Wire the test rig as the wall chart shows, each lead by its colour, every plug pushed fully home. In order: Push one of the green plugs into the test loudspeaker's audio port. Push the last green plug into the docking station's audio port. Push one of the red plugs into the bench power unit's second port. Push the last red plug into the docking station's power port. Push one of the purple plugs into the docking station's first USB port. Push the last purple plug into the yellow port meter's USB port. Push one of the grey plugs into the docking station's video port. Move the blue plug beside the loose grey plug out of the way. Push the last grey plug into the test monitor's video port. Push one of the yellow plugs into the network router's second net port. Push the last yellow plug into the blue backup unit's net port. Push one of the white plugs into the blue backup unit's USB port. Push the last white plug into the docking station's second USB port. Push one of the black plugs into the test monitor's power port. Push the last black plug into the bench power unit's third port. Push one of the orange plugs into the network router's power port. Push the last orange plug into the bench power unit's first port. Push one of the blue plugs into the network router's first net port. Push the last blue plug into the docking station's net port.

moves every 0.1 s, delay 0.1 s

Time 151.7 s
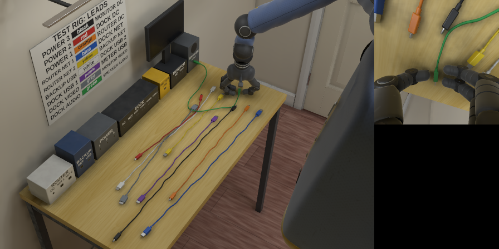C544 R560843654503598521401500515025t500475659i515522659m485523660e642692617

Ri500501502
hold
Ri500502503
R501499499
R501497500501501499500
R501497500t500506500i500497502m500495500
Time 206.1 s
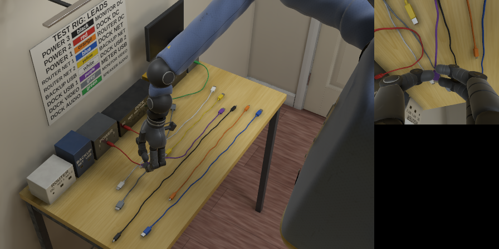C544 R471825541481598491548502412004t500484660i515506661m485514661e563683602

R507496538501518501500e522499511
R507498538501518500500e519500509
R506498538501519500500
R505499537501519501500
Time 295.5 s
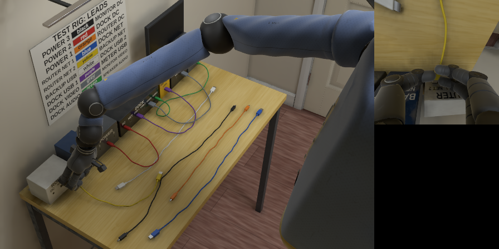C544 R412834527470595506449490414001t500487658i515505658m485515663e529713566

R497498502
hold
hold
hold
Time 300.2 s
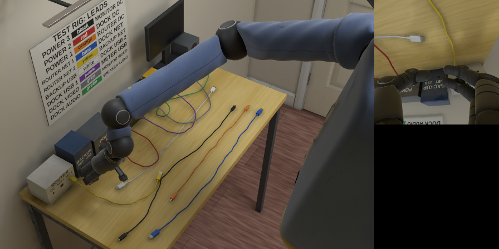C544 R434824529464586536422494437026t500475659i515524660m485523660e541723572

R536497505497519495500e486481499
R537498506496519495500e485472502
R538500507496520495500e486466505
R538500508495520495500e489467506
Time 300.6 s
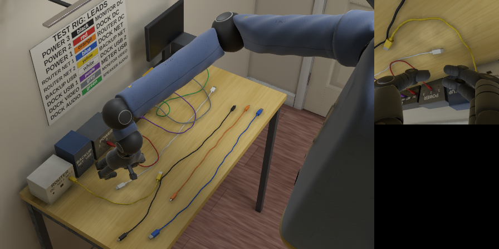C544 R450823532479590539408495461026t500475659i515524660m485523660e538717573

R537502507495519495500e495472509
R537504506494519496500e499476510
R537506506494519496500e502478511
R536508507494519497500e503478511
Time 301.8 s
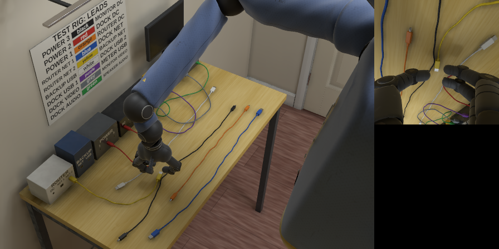C544 R481831537506597525403500524026t500475659i515524660m485523660e537691583

R500501499
R499513497500502500500e497509495
R498525496500504500500e496518491
R499523497500503500500e499519493
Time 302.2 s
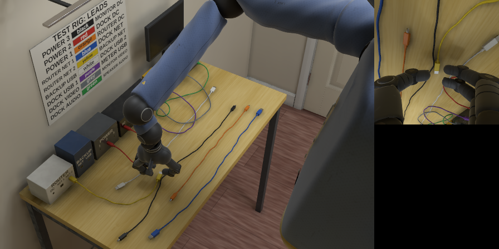C544 R480836537506597525403500526026t500475659i515524660m485523660e537692582

R500514499e501511497
R500507499
R501503498
hold
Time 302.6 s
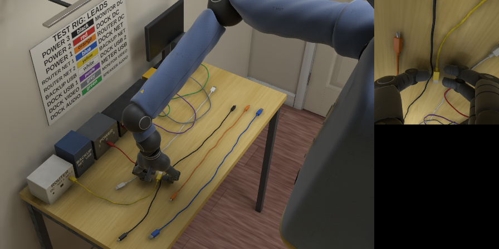C544 R480842537507597524404500528026t500475659i515524660m485523660e536698579

R500499499
Rt500506500i500495500m500496500
Rt500507500m500495500
Ri500494500m500495500
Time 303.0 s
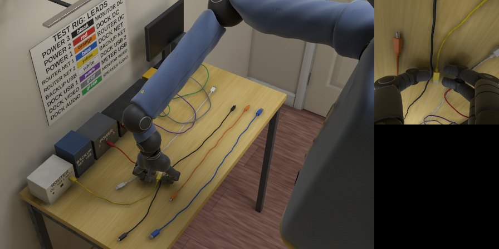C544 R480842537507597524404500528021t500478659i515521660m485521660e536698579

Rt500503500i500494500m500495500
Rt500502500i500494500m500495500
Rt500502500i500494500m500495500
Rt500503500i500494500m500495500
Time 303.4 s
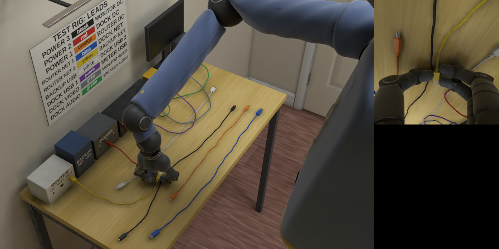C544 R480842537507597524404500528010t500483659i515514661m485515660e536698579

Rt500504500i500494500m500495500
Rt500499500i500494500m500499500
Ri500494499m500500499
Ri500493499
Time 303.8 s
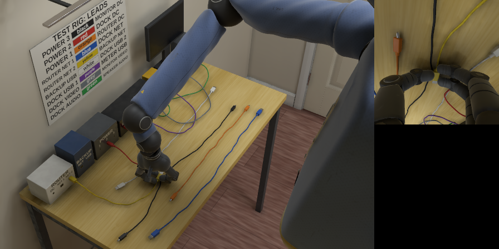C544 R480842537507597524404500528005t500483659i515509661m485513661e536698579

Rt500503499i500498498m500497499
Rt500505498i500498497m500496498
R501496499
R501493499t500505498m500496498
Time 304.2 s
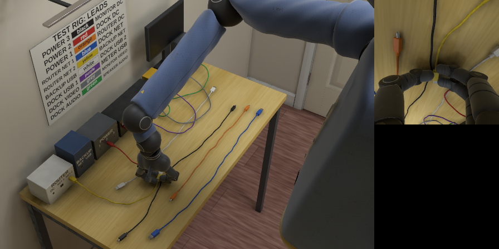C544 R480842537507597524404500528004t500483659i515508661m485513661e536698579

R500489499t500505498i500497498m500495498
R500486499i500496498
R500485498t500506497m500494497
R501486498i500495497
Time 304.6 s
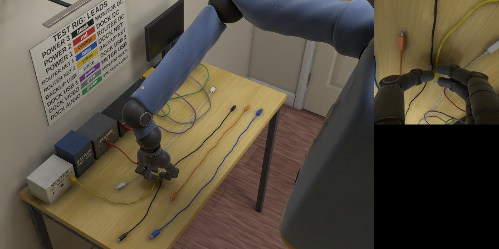C544 R480838537507597524404500527004t500484659i515508661m485513661e536696581

R500491499t500507497m500493497
Ri500494496m500492496
R500499498500500499500t500507496
Ri500493496
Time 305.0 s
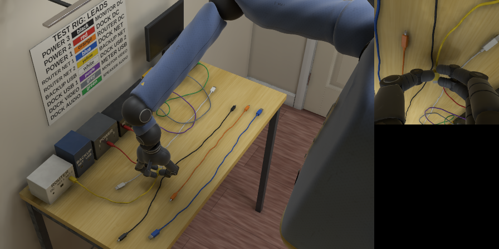C544 R480835537507597524404500528004t500485659i515508661m485513661e537694581

hold
R500497499500499500500
R495490498500492501500e498491501
R488483496501485501500e495484500
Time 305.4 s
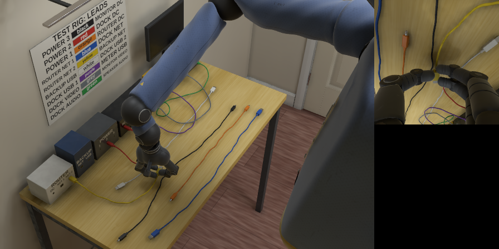C544 R479834536507597524403500525003t500485659i515508661m485513661e536694581

R481480494501482501500e493483498
R476480493500482501500e492484496
R474483493500482501500e492484496
R471486493500481502500
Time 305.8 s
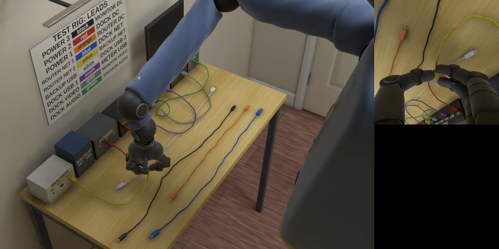C544 R470826534498597525400499499003t500485659i515508661m485513661e533686580

R471491493500481502500
R470493493500482502500
R469496493500482502500
R469499493500481502500e492496492
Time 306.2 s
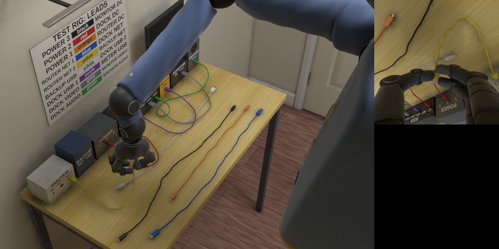C544 R456823532489597524405497470003t500485659i515508661m485513661e529681577

R470501495500481502500e492496492
R469502498500482502500e494498494
R470505500499482502500e496503495
R470507503499481502500e497503496
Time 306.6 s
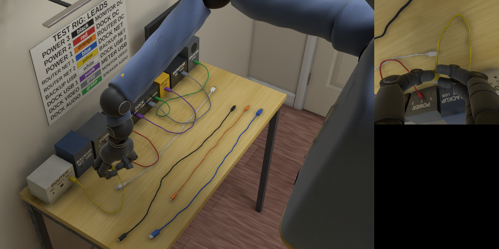C544 R442825531482596520417496445003t500485659i515508661m485513661e525679573

R472510506499481502500e498503497
R474512508499482502500
R478511508499482503500
R483509507499483503500e504512503
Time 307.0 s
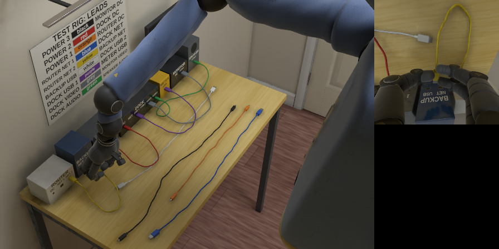C544 R429830534476596512436493424003t500485659i515508661m485513661e523680571

R489506506499489502500e506516504
R494504504e506516503
Re503511501
hold
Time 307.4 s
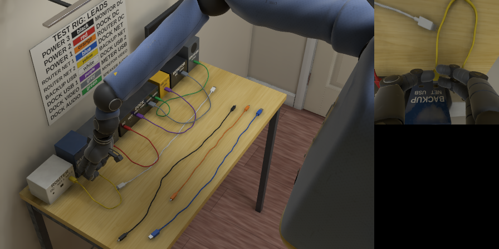C544 R425833537473596508447492416003t500485659i515508661m485513661e525684572

hold
R495500501499499497500
R490500503497498495500
R491500503497498496500
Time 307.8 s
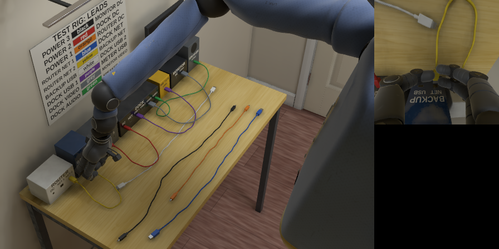C544 R423833537475597506447492415003t500485659i515508661m485513661e525685572

R494500502
R496499502
R496499502
R496499501
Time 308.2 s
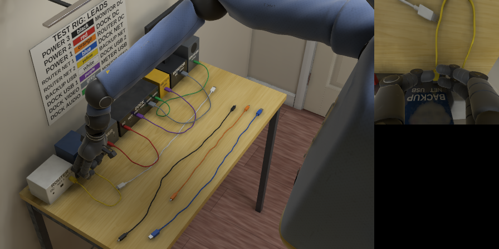C544 R421834539478597504448491415003t500485659i515508661m485513661e523686569

R497499500
R496499501
R496499502
hold
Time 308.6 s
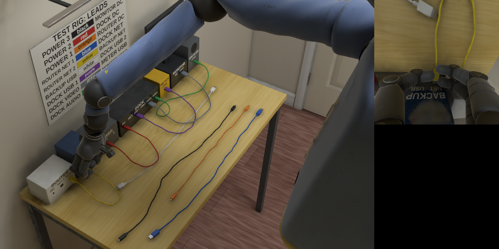C544 R420834539478597504448491415004t500484658i515508661m485513661e522687568

hold
hold
hold
R497499501t500507497i500494496
R496499502501500501500t500506498i500495497m500493497
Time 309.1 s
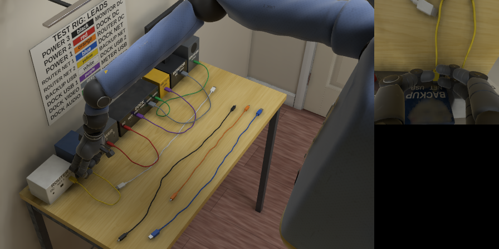C544 R419834540477597504448491415004t500484658i515508661m485513661e522687568

R496498502504500505500
R496498502506500510500t500505498
R496498503508501513500m500494497
R496497503508501513500i500496498e506501507
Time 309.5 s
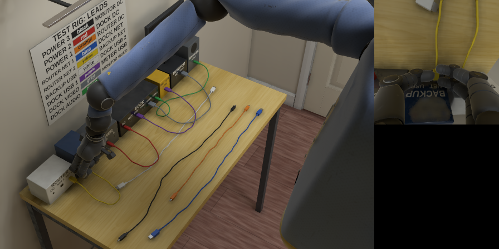C544 R418834540471595508449492414004t500484659i515507661m485513662e524687570

R495497503508500513500
R496497502508500514500e510512508
R495496502508500514500e514519510
R495496503508500513500e510516506
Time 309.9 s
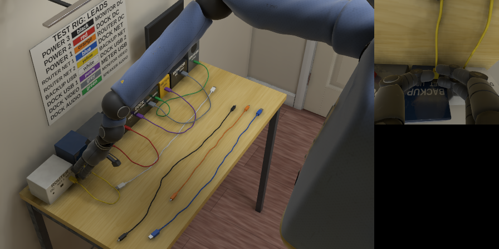C544 R417834541453586519450493414003t500484659i515507660m485512661e527689574

R495497504505501508500e504508502
Re501504500
R494497503501500501500
hold
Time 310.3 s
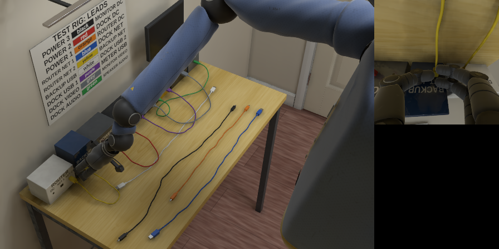C544 R417833541444579525451493413001t500484659i515507658m485507659e530693576

R495497503t500506497i500496500
R498498501t500508496i500495499m500498499
R502498499
R503497497t500504497i500499500m500502500
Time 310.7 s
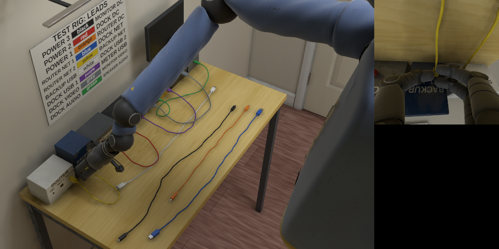C544 R417833541444579526451493413000t500485659i515507659m485507658e530693576

R504495496t500496498i500509500m500511501
R505493496t500491500i500514500m500516502
R506490495500498500500t500490501i500514501m500514502
R508488496499492497500t500494501i500509501m500508501
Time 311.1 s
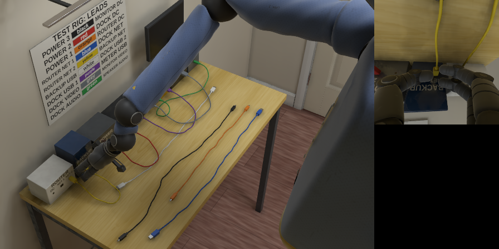C544 R419831540444579526451493413016t500480658i515517660m485518660e531692577

R512488496499486494500e516491518
R515488496499483493500i500501500e519491520
R518488495498482493500e514484516
R518488494499482493500
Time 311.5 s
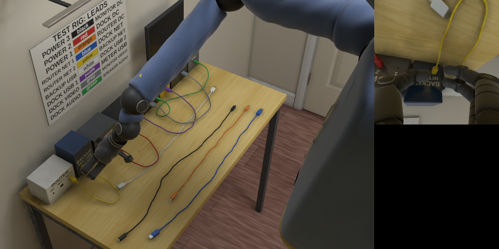C544 R425827538446583513470495405025t500476659i515523660m485523660e537687583

R519491493499482493500e513490513
R520493494500482492500e515498513
R521495496500482492500
R521497495501482492500
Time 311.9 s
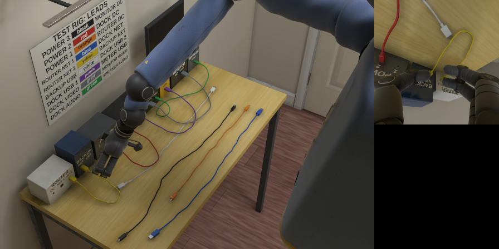C544 R433824535454589499496497400025t500476659i515523660m485523660e543682589

R521500495502482493500
R520503495502482493500e504501503
R520505496502482492500e504508502
R519509496503482492500e494503495
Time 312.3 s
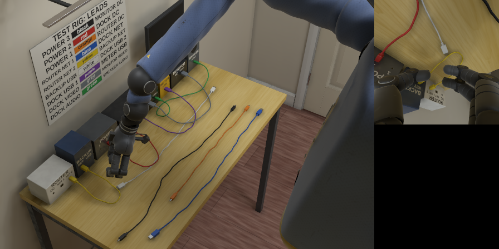C544 R443825533466593490523498403025t500476659i515523660m485523660e544678591

R515511495503483493500e492505493
R511512495504483494500e492512492
R509511497505483494500e488507489
R506507497504486495500
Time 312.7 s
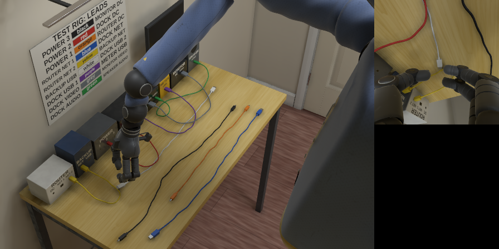C544 R449830532478597488548500412025t500476659i515523660m485523660e543681590

R503504497503490497500
hold
R501499499501499499500
hold
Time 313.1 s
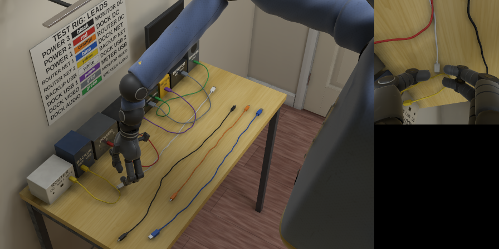C544 R451832532483598489559501419025t500476659i515523660m485523660e538680586

hold
R497513496500497500500e503523498
R496527494500495500500e500535493
R499526496500496500500e499527493
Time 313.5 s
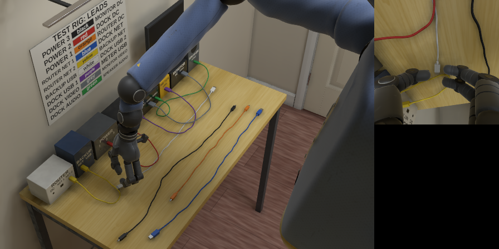C544 R450837531484598488561500421025t500476659i515523660m485523660e538683585

R499514498e498513495
R501507499e499509497
R502503498e501506499
R501501499
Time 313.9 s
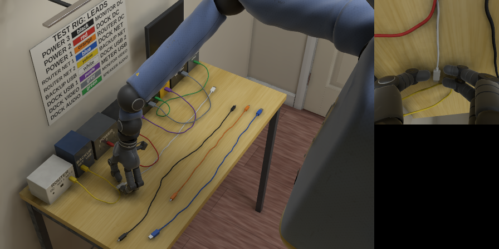C544 R449843530485598487563500422025t500476659i515523660m485523660e538691583

hold
R500499499
Rt500505500i500496500m500496500
Rt500506500i500495500m500495500
Ri500495500m500495500
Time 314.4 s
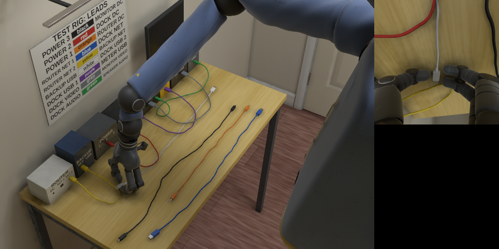C544 R450843530484598488563500422023t500477659i515522660m485522660e538691583

Rt500503500i500495500m500495500
Rt500503500i500495500m500495500
Ri500495501m500495500
Rt500504500i500495501m500495500
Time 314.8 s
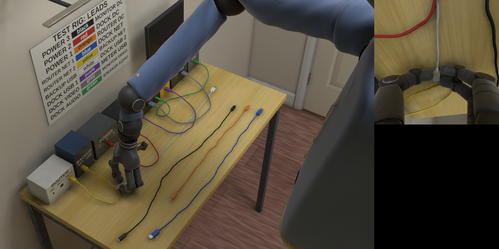C544 R450843530484598488563500422011t500482659i515516660m485516660e538691583

Rt500499499i500495500m500500499
Ri500495500m500500499
Ri500494499
Ri500495500
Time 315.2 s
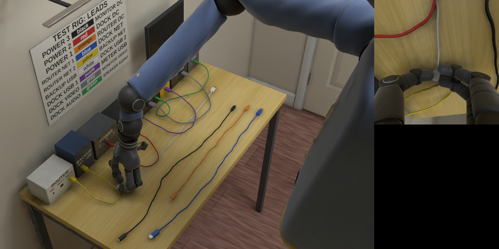C544 R450843530484598488563500422008t500482659i515510660m485515660e538691583

Ri500495500
Rt500501500i500499500
Rt500504499i500498498m500497499
Rt500505499
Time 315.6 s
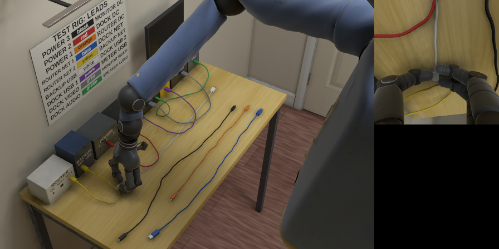C544 R450843530484598488563500422007t500481659i515506661m485515660e538691583

R500496499
R500493499
R501489499t500504498i500496498m500497498
R501486499m500496498
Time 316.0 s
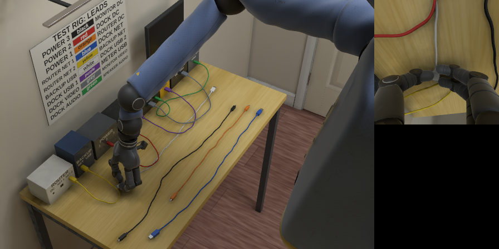C544 R449842530484598488563500422005t500483659i515507660m485514660e538690584

R500485499t500505497i500495498
R501487498t500506497m500495498
R500491498
Rt500507496i500495497m500494498
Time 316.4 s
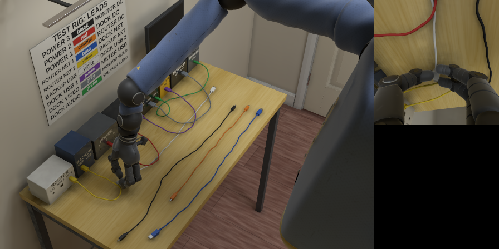C544 R450837530484598488563500422005t500483659i515507660m485514660e539687585

Rt500508496i500494497
Rm500493497
hold
R500496497i500494497
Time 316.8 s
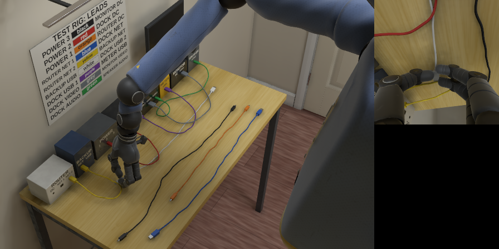C544 R449836530484598488563500422005t500483659i515506660m485514661e539686585

R498486489t500509495
R496475479e491486495
R494470468
R492471460500500499500
